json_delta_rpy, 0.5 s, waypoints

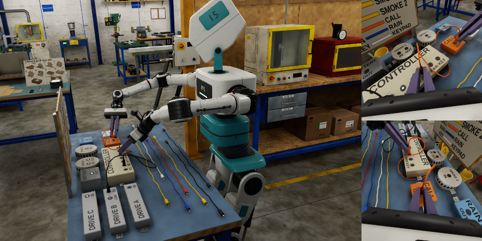R 574 -313 66, 24 67 -70, 94 -34 0, 12. L 555 -79 77, 60 -39 -70, -54 -84 0, 11. Base. Camera 659 1348 720, -26 -90 -34, -95 29 -4

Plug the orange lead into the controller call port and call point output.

{"right": {"position": {"x": -0.3, "y": -0.8, "z": -19.5}, "rotation": {"roll": -0.6, "pitch": 0.5, "yaw": 0.1}, "grip": 0.00}, "left": {"position": {"x": -0.5, "y": 1.2, "z": -20.3}, "rotation": {"roll": 0.4, "pitch": 0.8, "yaw": 0.1}, "grip": 0.00}, "base": {"forward": -0.1, "left": 0.0, "turn_left": 0.0}}
